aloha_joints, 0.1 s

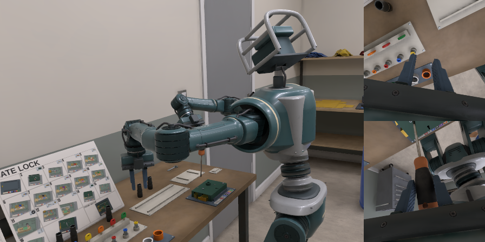R joints 83 8 -76 82 123 -98 98, 335 68 232, -63 21 -75, -31 -95 -1, 33. L joints 102 78 -104 110 91 -86 -8, 400 387 147, 1 -1 -100, -64 -77 0, 30. Torso joints 439. Base. Camera -338 1141 595, 57 -80 -21, -82 -57 -5
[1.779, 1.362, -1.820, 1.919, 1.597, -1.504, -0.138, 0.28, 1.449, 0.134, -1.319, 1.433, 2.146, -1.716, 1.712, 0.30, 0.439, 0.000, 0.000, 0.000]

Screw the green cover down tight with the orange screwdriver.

[1.777, 1.362, -1.821, 1.920, 1.596, -1.502, -0.138, 0.28, 1.384, 0.102, -1.335, 1.399, 2.159, -1.675, 1.698, 0.00, 0.440, 0.000, 0.000, 0.000]
